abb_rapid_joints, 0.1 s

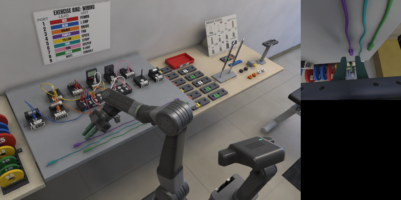R joints -11 18 85 52 72 87, 477 212 46, 1 76 -64, -100 1 0, 19. Torso joints 220. Base. Camera -215 483 974, 54 -50 -68, -60 -79 12
MoveAbsJ [-11.2,18.4,85.2,51.8,72.1,86.8], vmax, fine, tool0;
g_MoveTo 19.0;
Set_torso [219.9];
Set_base [0.0,0.0,0.0];

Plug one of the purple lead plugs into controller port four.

MoveAbsJ [-12.1,18.7,85.3,51.9,71.2,87.1], vmax, fine, tool0;
g_MoveTo 22.0;
Set_base [-0.1,0.0,0.0];
